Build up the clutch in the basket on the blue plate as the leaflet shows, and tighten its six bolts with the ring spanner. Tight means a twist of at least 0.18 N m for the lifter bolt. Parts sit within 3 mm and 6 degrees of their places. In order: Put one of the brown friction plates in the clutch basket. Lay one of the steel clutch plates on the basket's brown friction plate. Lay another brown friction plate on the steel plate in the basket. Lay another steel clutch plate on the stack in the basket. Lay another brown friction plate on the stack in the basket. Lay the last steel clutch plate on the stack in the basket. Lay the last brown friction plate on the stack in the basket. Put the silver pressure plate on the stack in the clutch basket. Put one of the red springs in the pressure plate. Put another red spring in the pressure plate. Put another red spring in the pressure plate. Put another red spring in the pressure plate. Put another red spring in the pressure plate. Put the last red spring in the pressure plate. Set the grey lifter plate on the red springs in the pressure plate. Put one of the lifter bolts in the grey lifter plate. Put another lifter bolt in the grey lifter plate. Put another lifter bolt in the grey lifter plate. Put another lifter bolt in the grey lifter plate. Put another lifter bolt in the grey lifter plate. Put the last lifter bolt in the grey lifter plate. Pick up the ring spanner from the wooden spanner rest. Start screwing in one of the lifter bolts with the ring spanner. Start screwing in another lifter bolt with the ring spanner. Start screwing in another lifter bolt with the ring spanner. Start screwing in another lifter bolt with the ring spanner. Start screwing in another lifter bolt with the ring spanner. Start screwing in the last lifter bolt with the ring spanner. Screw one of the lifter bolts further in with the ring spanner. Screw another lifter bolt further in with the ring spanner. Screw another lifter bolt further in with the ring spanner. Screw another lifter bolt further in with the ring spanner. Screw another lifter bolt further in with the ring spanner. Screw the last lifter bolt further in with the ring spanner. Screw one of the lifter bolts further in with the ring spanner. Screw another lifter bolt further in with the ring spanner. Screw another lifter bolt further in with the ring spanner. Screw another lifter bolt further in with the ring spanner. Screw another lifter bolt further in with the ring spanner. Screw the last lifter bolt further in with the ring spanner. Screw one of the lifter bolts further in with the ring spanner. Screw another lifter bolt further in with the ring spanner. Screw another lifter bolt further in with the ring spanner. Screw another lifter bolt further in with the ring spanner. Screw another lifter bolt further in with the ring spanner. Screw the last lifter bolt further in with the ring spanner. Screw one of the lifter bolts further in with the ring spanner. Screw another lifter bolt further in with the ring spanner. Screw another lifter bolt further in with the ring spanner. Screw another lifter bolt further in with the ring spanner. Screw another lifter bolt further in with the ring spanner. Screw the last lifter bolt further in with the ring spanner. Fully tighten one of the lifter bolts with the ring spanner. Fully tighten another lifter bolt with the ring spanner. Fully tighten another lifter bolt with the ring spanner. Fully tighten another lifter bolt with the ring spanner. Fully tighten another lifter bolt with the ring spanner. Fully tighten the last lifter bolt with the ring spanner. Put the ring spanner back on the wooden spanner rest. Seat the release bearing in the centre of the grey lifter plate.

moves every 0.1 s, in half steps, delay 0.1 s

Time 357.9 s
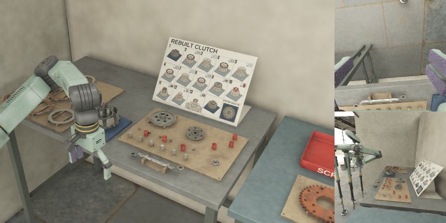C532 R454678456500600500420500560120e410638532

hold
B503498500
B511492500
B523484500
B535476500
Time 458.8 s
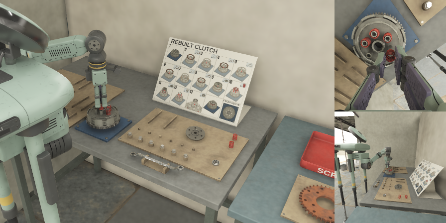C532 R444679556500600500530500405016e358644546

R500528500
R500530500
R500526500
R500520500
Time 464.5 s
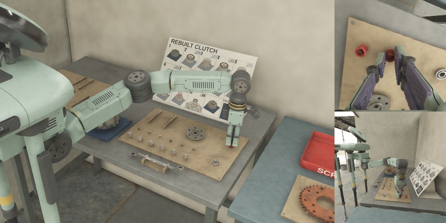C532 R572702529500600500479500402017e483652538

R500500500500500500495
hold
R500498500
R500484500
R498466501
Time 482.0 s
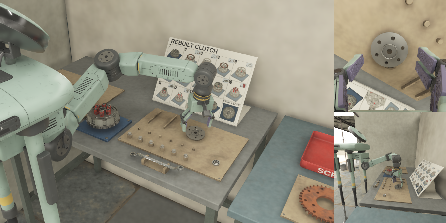C532 R539698545495598517403499478092e454641558

R498508501
hold
hold
hold
R500508500
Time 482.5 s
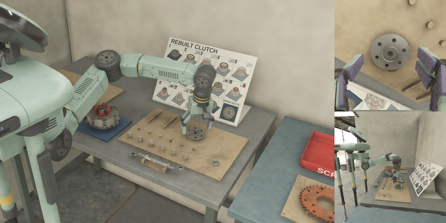C532 R539700545495598517403499478092e454643558

R499516503
R498522505
R498522505
R499520503
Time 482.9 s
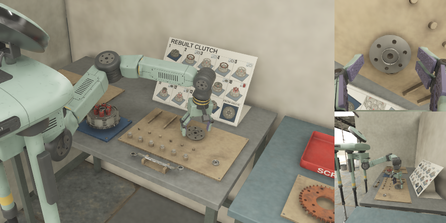C532 R539704546495598517403499478092e454644559

R501514502
R501508502
hold
hold
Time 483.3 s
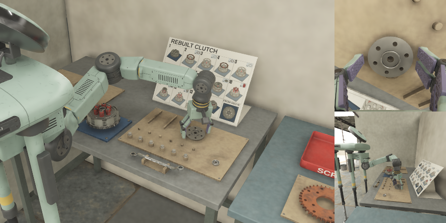C532 R539706546495598517403499478092e454645559

R500500500502500499480
hold
R498500501500500500500
hold
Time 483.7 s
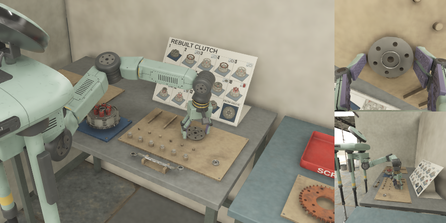C532 R539706546496598518403500478081e454645559

R500500500
hold
hold
hold
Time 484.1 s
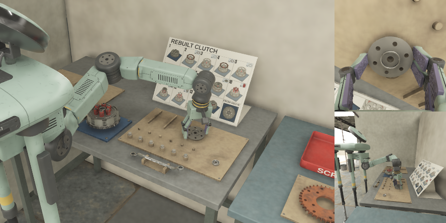C532 R539706546496598517403500478077e454645559

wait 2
R500496500
R500484500
R498468501
R494448501
R483436502
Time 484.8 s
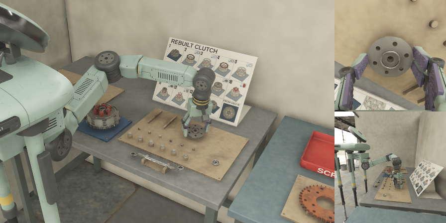C532 R538702546496598517402500478077e454644559

R454444508497500499500
R425464512495500498500
R404476518493498499500
R397478519491498500500
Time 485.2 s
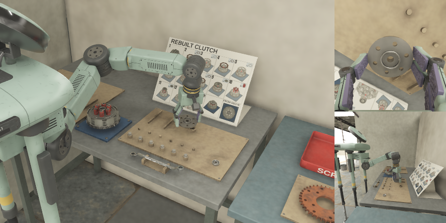C532 R528692548497599515402501478077e444639561

R391478520491500500500
R388478519490500498500
R390480518491500500500
R392480517491498500500
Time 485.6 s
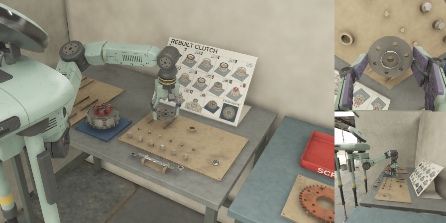C532 R503687552499600509403501477077e416638566

R391480520491498500500
R391478520491500500500
R393480519491500500500
R388482519493500499500
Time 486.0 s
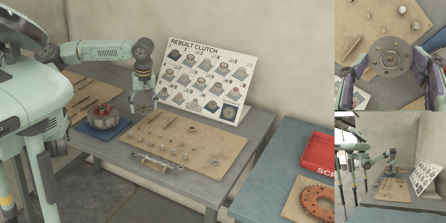C532 R484683556500600504403500477077e399640565

R388486519
R391490520496498500500e396522464
R395496518e398500447
R403498516e410496443
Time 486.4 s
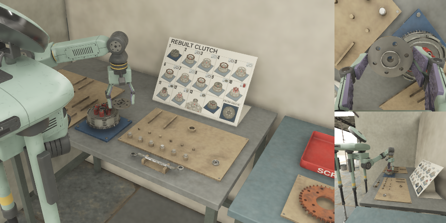C532 R461681560501600500403501476077e377645560

R419500513e431504452
R437502512e445500459
R463506508e465488466
R481510503e481484476
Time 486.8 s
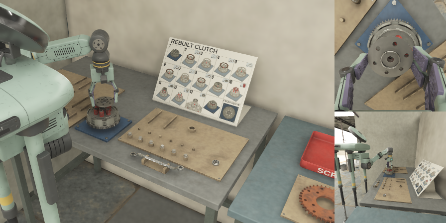C532 R446681562501600500403501476077e361645549

R494508501e492492488
hold
hold
hold
R500506500
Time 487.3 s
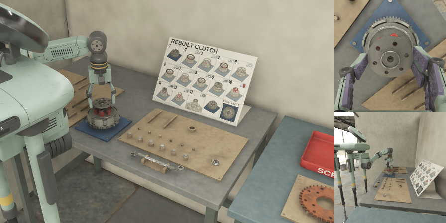C532 R444683562500600500403500476077e358643546

R500514500
R500516500
R500514500
R500512500
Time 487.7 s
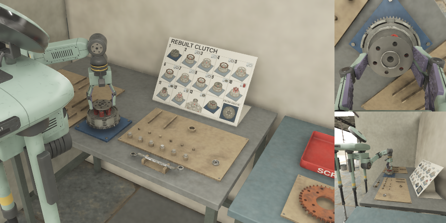C532 R444686562500600500403500476077e358645546

R500510500
R500506500
hold
hold
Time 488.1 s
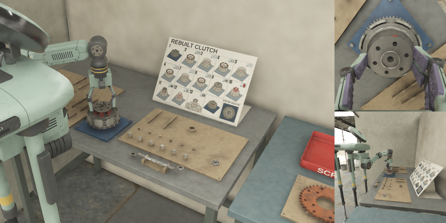C532 R444687562500600500403500476077e357645547

R500500500500500500510
R500500500500500500509
hold
hold
R500498500
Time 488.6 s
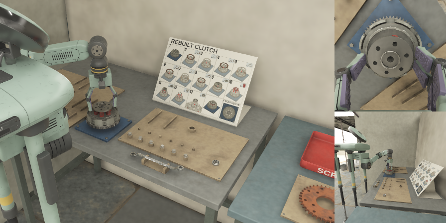C532 R444687562500600500403500476086e357645547

R500486500
R500472500500500500460
R505464497500502500460
R513466491500504500460
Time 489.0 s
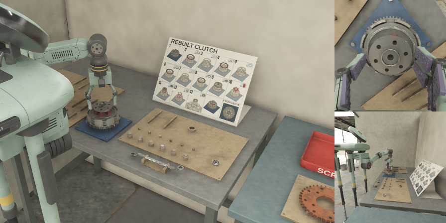C532 R444684562500600500403500476083e358644546

R533478476500506500460
R553490459500510500460
R573500445500514500461e559468528
R582504440500518500500
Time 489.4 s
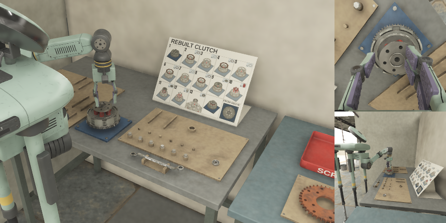C532 R451679558500600500402500480050e363640549

R580518441500518500500
R574536444500520500500e576508547
R562554455499518498500e569536552
R546564467499516498500e551542543
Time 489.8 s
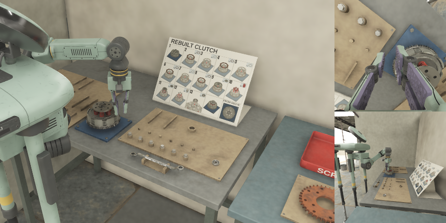C532 R467683546499600500400499493020e378636556

R526562480499510498500
R512554489
R505538497499502498500
R502522499
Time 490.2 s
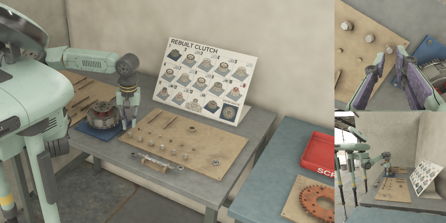C532 R474695541500600500400500501020e386643563

R500510500
hold
hold
hold
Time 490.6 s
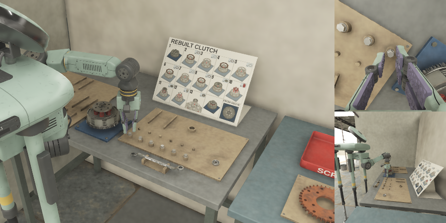C532 R474699541500600500400500501020e386644563

R500508500
R500518500
R500522500
R498518501
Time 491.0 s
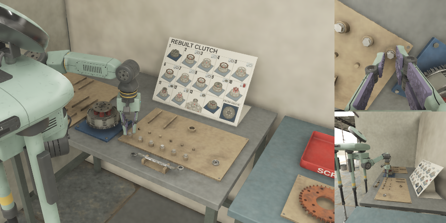C532 R474701541500600500400500501020e386645564

hold
R500504500
hold
R500500500500500500488
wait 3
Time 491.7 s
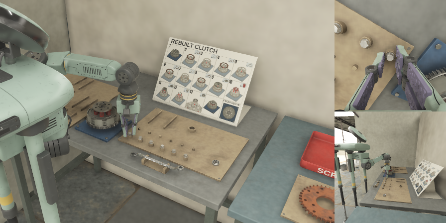C532 R474703541500600500400500502020e386646564

hold
hold
hold
hold
hold
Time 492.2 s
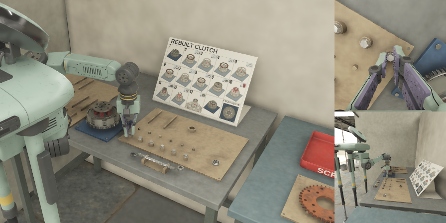C532 R474703541500600500400500502011e386646564

hold
R500500500500500500497
hold
hold
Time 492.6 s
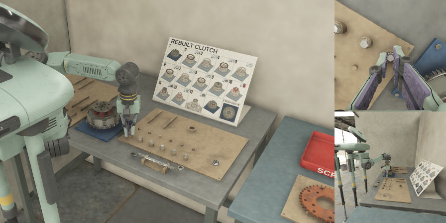C532 R474703541500600500400500502010e386646564

hold
R500492500
R500480500
R500460500
R499438503
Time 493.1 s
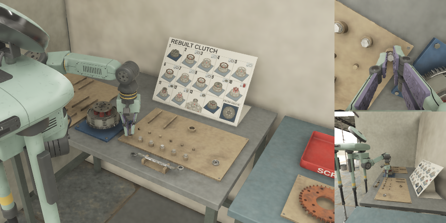C532 R474701541500600500400500502010e386646564

R487426514
R468424530
R449430549500496500500
R437444562
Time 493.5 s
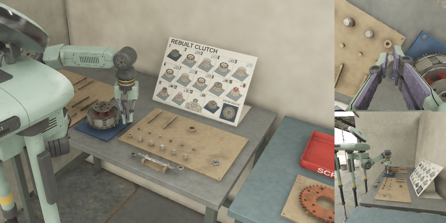C532 R469685545501600500400501501010e380642560

R431458567501496502500
R428468571501496502500e442508469
R430480570e441488456
R435490565501498502500e447488458
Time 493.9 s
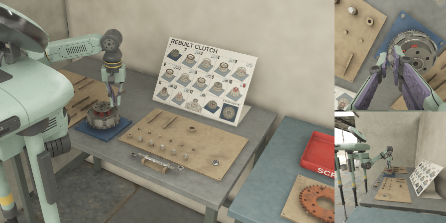C532 R457677557501600500400501499010e371644556

R446500552501498502500e461502473
R461510538e476514488
R476514524
R489516510
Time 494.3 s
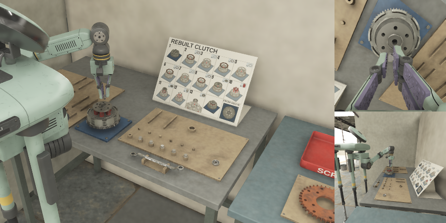C532 R446677568500600500400500497010e362644550

R496514502
R500508500
hold
hold
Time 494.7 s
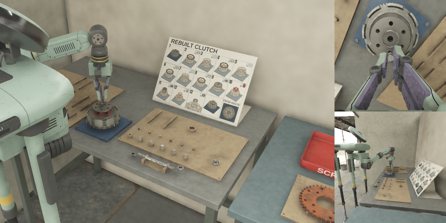C532 R444679569500600500400500497010e360646549

R503506501
R503512501
R502514499
R500512500
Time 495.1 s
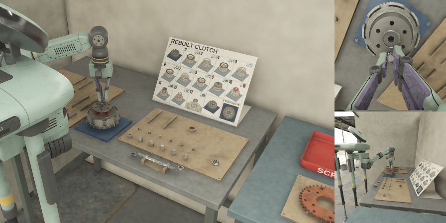C532 R445681570500600500400500497010e361646550

R500510500
R500510500
hold
hold
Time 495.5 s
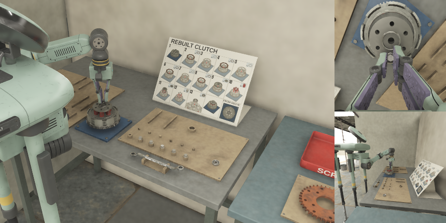C532 R445683569500600500400500497010e360647550

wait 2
R500502500500528500500e497484490
R500500500500556500500e497492495
R500500500500570500500e498494496
R500500500500572500500e499498498
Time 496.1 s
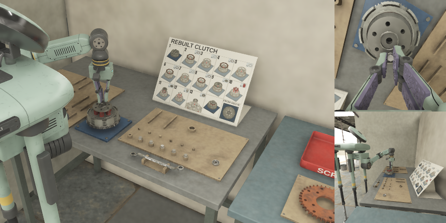C532 R445683569500600500401500515010e360646549

R500500500500572500500e501502502
R500500500500566500500e498494496
R500500500500544500500e496488493
R500500500500518500508
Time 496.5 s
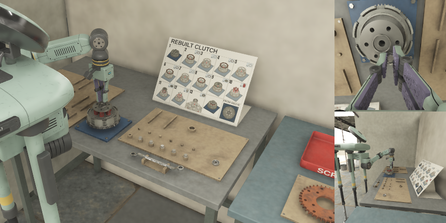C532 R444683569500600500421500561010e360646549

hold
hold
hold
R500498500
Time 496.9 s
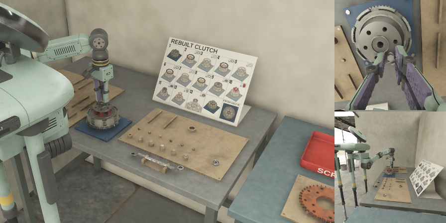C532 R445683569500600500426500567018e360644548

R500486500
R504472498500498500500
R517474485500490500500
R533482472500482500503
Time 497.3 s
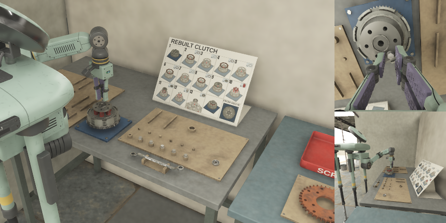C532 R445679569500600500425500566018e361642548

R551492456500472500500e531456500
R564498445500464500500e540452504
R565506442500458500500e548474518
R562510446499458498500e551504537
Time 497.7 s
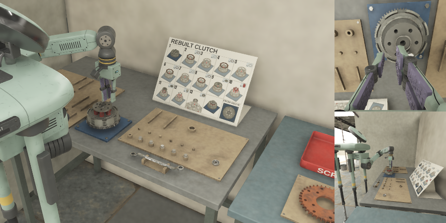C532 R454678561500600500414500552021e367635548

R556518451499460498500e549514538
R555522454499460498500e550512535
R551528456500458500500e552510532
R548528457500458500500e552512532
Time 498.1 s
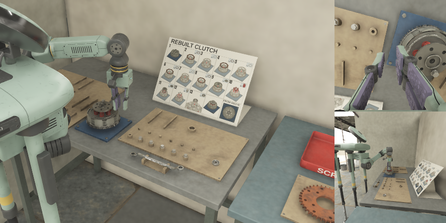C532 R466681551500600500403500525021e377636555

R548530457499458498500e555510528
R550528456499460498500e557512527
R550530457499460498500e560512525
R547532460500462500500e560518525
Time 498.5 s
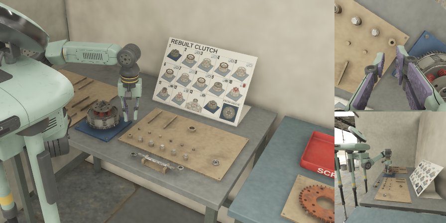C532 R477688540500600500400500492021e392638563

R536540470500470500500e551530525
R525546478499478498500e534530518
R512540489499488498500
R503526496
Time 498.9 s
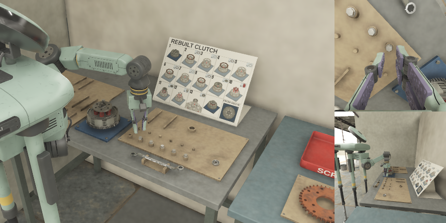C532 R484695535500600500403500474021e400642566

R500514500
hold
hold
hold
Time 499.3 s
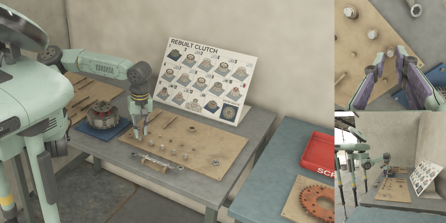C532 R484699535500600500404500472021e400643567

R500510500
R500518500
R500522500
R500516500500498500487
R500510500
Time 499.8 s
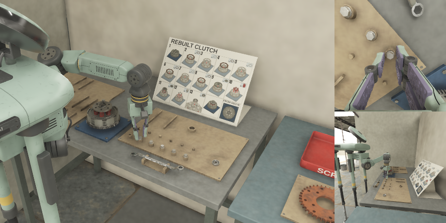C532 R484702535500600500404500472021e400645567

hold
hold
hold
hold
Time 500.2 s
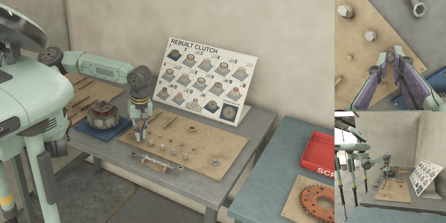C532 R484703535500600500404500472011e400645567

R500500500500500500497
hold
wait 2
R500498500
R500486500
